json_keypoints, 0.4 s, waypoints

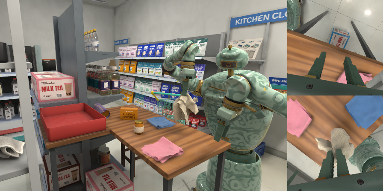R 552 -29 217, 8 -1 -100, -57 -82 -4, 8. L 611 215 97, 1 -24 -97, 99 14 -2, 40. Base. Camera 1204 544 374, -57 -80 -20, -82 58 2
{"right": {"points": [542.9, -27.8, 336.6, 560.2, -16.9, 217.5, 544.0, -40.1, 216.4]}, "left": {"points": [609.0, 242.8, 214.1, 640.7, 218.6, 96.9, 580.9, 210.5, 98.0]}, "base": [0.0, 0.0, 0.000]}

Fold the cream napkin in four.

{"right": {"points": [541.1, -68.5, 342.7, 560.3, -61.1, 223.8, 541.5, -76.5, 222.3]}, "left": {"points": [609.0, 243.0, 214.0, 640.7, 218.9, 96.8, 580.9, 210.7, 97.9]}, "base": [0.0, 0.2, 0.000]}
